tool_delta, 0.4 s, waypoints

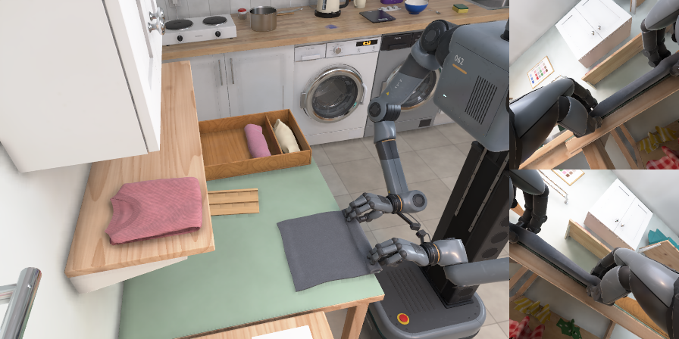R 272 869 774, -84 50 -19, -49 -86 -9, 6, tips 18 39 122, 25 62 125, 6 60 124, -14 43 56. L 304 868 614, -86 50 -12, 49 87 10, 7, tips 17 -37 122, 25 -61 124, 6 -61 124, -14 -42 57. Base. Camera 1699, -3 64 77, 100 5 0

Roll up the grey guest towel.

R500501499498500500494t501507498i499493498m500495499r500500500 L500498500501500500493t501494498i500505499m500504498r500500500 B500500500
